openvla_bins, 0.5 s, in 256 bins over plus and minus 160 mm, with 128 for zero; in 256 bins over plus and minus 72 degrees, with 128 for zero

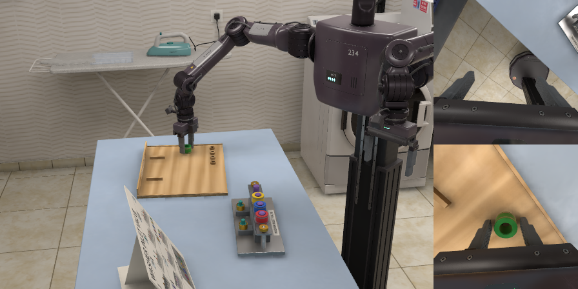R -122 14 2315, 2 91 41, 54 -36 76, 50. L 442 49 1471, 2 91 42, -67 -30 68, 110. Base. Camera 1861, -2 -91 -42

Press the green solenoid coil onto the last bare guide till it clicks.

128 128 128 128 128 128 63 128 128 128 128 128 128 255 128 128 128
